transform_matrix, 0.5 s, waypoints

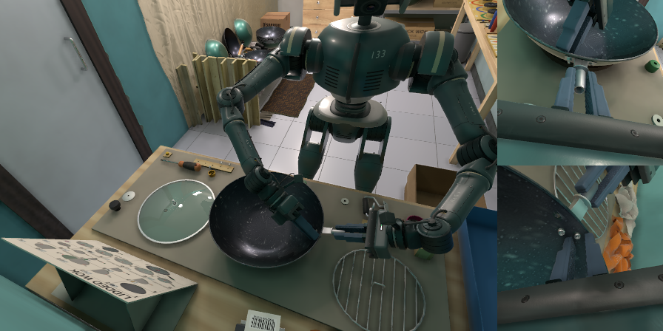R 605 0 95, 25 82 -52, 39 40 83, 15. L 580 68 105, 1 -91 -42, -100 -1 -1, 14. Base. Camera 1004 55 748, -63 -35 -69, -40 91 -10
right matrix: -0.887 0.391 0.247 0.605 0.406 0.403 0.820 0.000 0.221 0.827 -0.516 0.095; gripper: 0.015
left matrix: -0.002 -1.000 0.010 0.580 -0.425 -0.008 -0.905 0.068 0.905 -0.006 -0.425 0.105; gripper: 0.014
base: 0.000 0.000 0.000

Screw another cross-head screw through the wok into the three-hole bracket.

right matrix: -0.850 -0.479 0.220 0.603 0.001 0.416 0.910 0.003 -0.527 0.773 -0.353 0.099
left matrix: 0.000 -1.000 -0.001 0.579 -0.421 0.001 -0.907 0.066 0.907 0.001 -0.421 0.104; gripper: 0.000
